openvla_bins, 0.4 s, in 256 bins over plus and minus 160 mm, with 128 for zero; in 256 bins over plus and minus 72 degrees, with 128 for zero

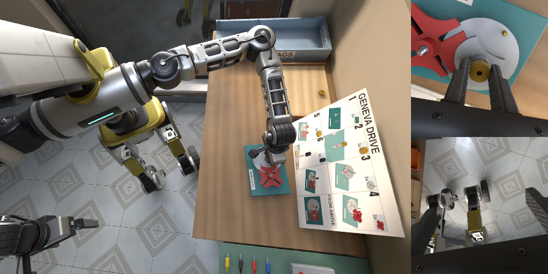R -373 276 568, 10 39 92, -90 42 -8, 110. L 242 75 764, 9 40 91, -15 -90 41, 25. Base. Camera 824, -10 -39 -92

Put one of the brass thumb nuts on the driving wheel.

128 128 128 128 128 128 255 128 128 128 130 134 142 0 128 128 128
